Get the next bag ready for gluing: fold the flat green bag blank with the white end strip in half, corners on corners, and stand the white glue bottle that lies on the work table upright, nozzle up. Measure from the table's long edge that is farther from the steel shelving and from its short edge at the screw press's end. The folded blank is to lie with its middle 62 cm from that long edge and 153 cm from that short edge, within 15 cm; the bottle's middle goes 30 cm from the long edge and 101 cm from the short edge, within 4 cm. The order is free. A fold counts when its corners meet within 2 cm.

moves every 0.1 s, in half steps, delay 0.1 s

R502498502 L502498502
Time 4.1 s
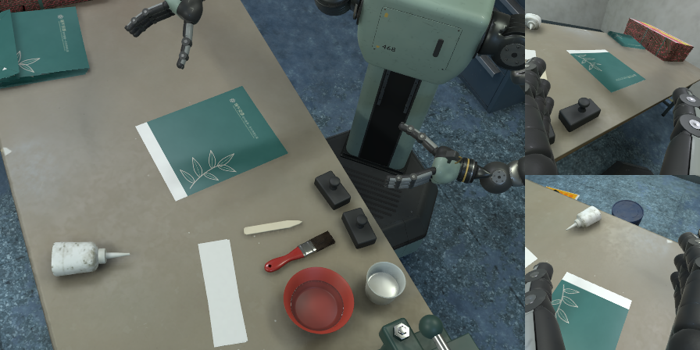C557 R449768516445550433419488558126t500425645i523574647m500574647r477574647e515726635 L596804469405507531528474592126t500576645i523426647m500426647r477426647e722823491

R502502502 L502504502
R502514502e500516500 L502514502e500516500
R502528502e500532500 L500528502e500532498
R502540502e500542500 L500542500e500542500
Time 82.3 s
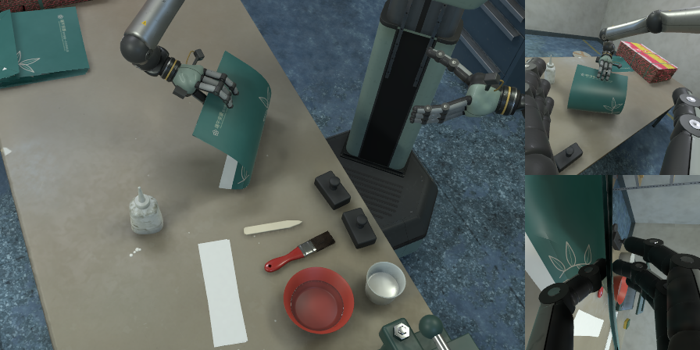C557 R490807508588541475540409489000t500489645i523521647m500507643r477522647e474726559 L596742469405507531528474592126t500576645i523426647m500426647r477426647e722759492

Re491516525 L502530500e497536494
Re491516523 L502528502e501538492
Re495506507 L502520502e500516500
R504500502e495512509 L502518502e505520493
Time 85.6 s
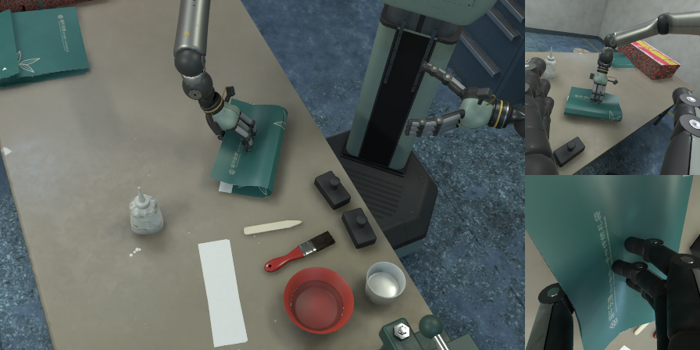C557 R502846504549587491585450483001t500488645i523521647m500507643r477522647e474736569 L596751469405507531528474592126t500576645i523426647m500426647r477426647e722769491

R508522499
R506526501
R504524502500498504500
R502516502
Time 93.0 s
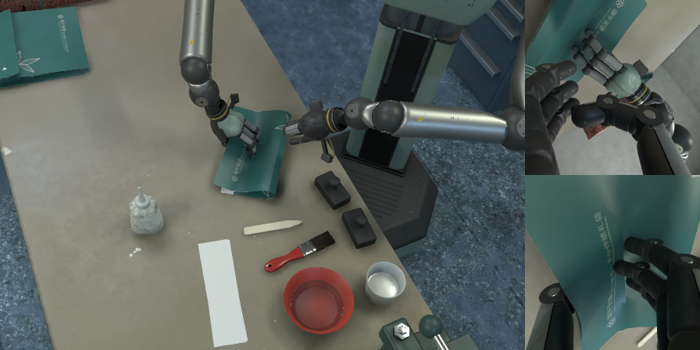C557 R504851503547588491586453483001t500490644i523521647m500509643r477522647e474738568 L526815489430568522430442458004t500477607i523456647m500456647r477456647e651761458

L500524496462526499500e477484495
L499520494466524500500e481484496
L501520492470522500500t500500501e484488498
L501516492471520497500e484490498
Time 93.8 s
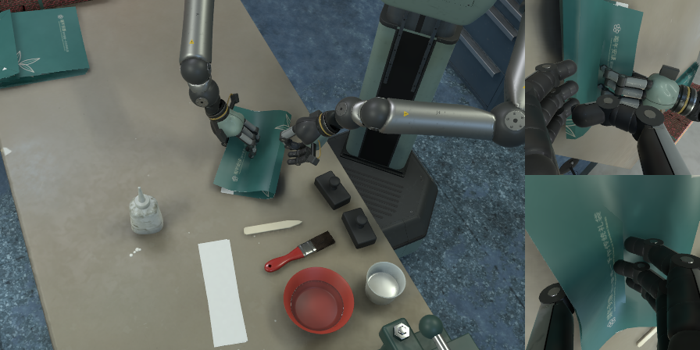C557 R504851503547588491586453483001t500490644i523521647m500509643r477522647e474738568 L526823486436576512424435510004t500477609i523456647m500456647r477456647e645756457

L502504498492506499500t500500498
hold
hold
L483518506
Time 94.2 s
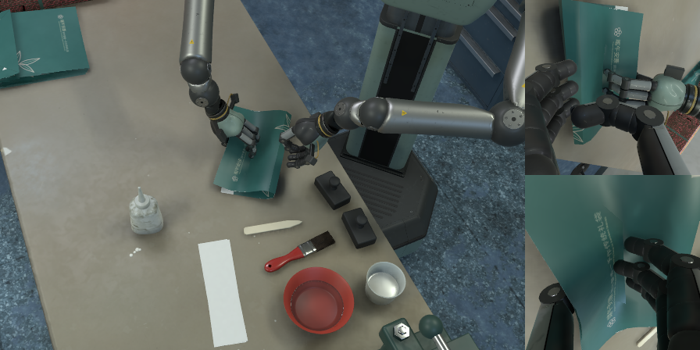C557 R504851503547588491586453483001t500490644i523521647m500509643r477522647e474738568 L526824485437577511424436513003t500477607i523456647m500456647r477456647e644755456

L465538510
L463544510t500500501
L471544510
L484542504t500500502
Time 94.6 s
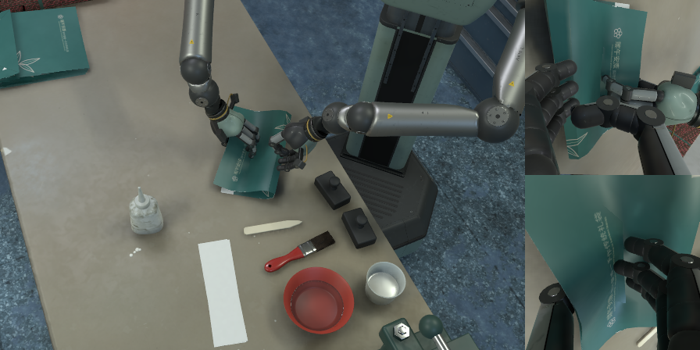C557 R504851503547588491586452483001t500491644i523521647m500509643r477522647e474738568 L518833488437577511424436513003t500477607i523456647m500456647r477456647e636759462

L498540502
L508536499
L510530501t500500499
L508530501t500500498
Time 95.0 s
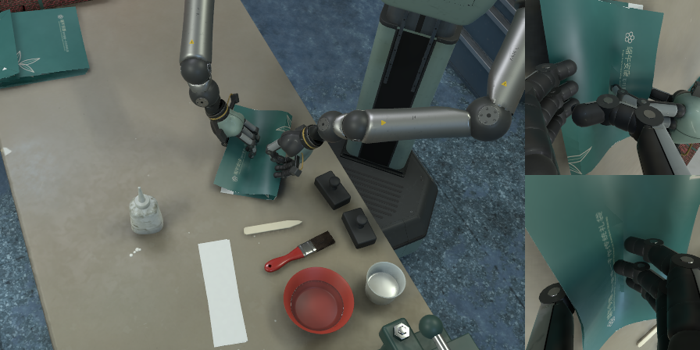C557 R504851503546588491587453483000t500491644i523521647m500509643r477522647e474738568 L519841487437577511424436513004t500477608i523456647m500456647r477456647e636762464

L506528501
L504524502
L502526502m500499500r500499500
hold
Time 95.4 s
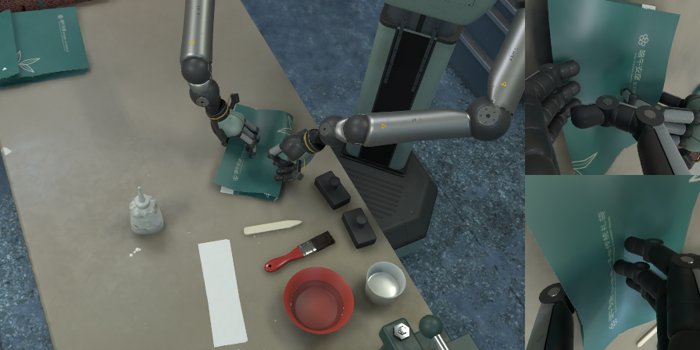C557 R504851503546588491587453483001t500490644i523521647m500509643r477522647e474738568 L520844487437577510424436513000t500477607i523460646m500459646r477459646e636763465

Lt500500501
L498518502
Lt500500502
Lt500500502
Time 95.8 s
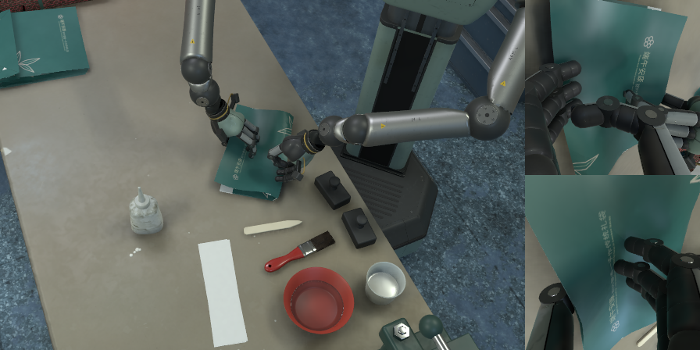C557 R504851503546588491587453483001t500490644i523521647m500509643r477522647e474739568 L520844487438578510423437513000t500477607i523460646m500459646r477459646e635763465

Lt500500501
Lt500500499
Lt500500498
L498516504
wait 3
Lt500500501
hold
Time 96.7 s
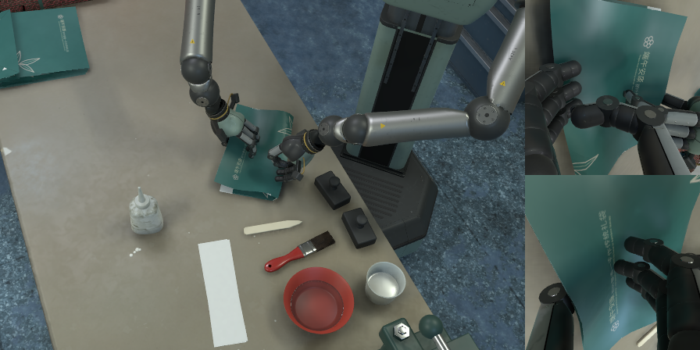C557 R504851503546588491587453483001t500490644i523521647m500509643r477522647e474739568 L520844487438578510423437513000t500476608i523460646m500459646r477459646e635763465

Lt500500502
hold
Lt500500501
Lt500500499
Lt500500498
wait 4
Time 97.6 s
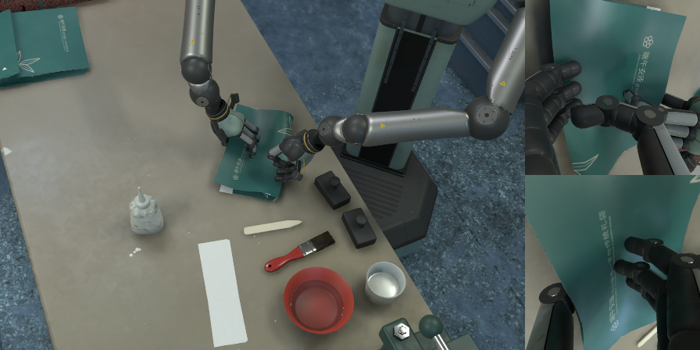C557 R504851503546588491587453483001t500490644i523521647m500509643r477522647e474739568 L520844487438578510423437513000t500476608i523461646m500459646r477459646e635763465

Lt500500501
hold
Lt500500502
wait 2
L500520504t500500499
L500524504t500500498
hold
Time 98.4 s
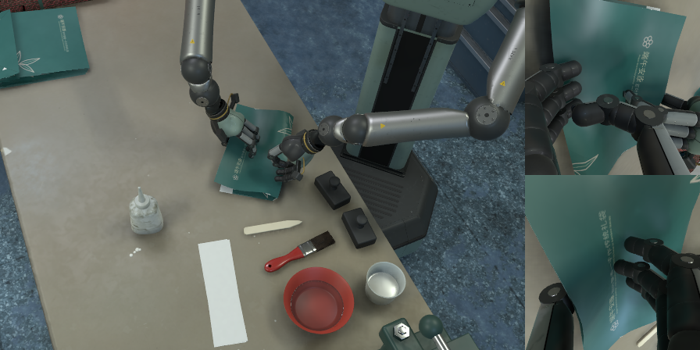C557 R504851503546588491587453483001t500490644i523521647m500509643r477522647e474739568 L520844487438578510423437513000t500477608i523461646m500460646r477460646e635763465

L498522504
hold
hold
Lt500500501
hold
Lt500500502
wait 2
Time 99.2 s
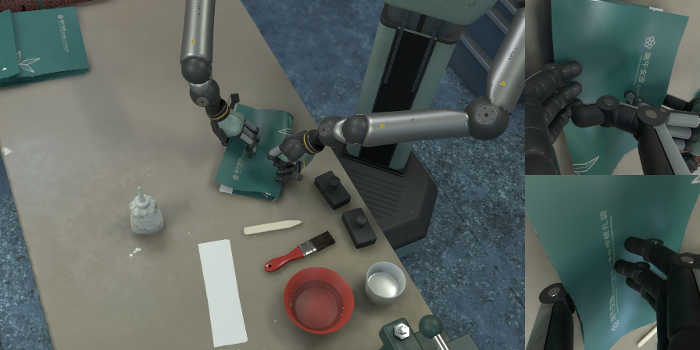C557 R504851503546588491587453483002t500490644i523521647m500509643r477522647e474739568 L520845487438578510423437513000t500477608i523461646m500460646r477460646e635763465

Lt500500499
Lt500500498
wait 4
Lt500500501
hold
Lt500500502
hold
hold
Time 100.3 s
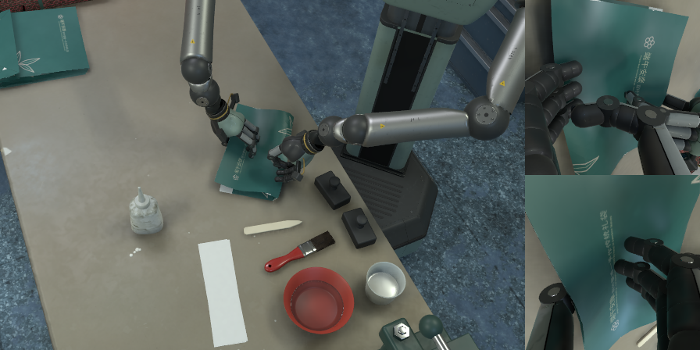C557 R504851503546588491587453483002t500490644i523521647m500509643r477522647e474739568 L520845487438578510423437513000t500477608i523461646m500460646r477460646e635763465

Lt500500499
Lt500500498
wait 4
Lt500500501
hold
L498520504t500500502
L498518504
L500496504
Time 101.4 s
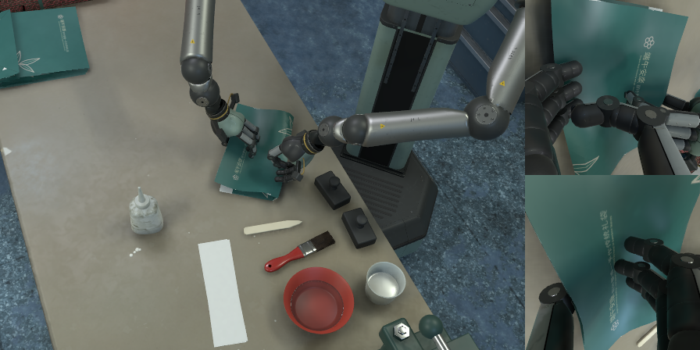C557 R504851503546588491587453483002t500490644i523521647m500510644r477522647e474739568 L520845487438578510423437513000t500477608i523461646m500460646r477460646e635763465

L500470502t500500499
L498456486t500500498e512490486
L494452464
L492472447i500498500
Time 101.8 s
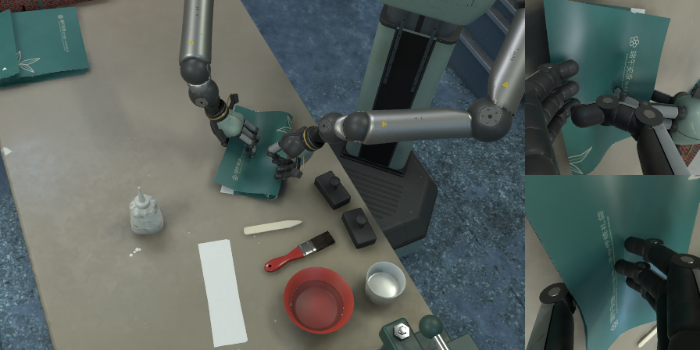C557 R503852503546588491586453483001t500491644i523521647m500510644r477522647e474739568 L519837484437577511424436513003t500477607i523457647m500456647r477456647e636760462

L486494435
L493518455
L502532480t500500501
L505538495
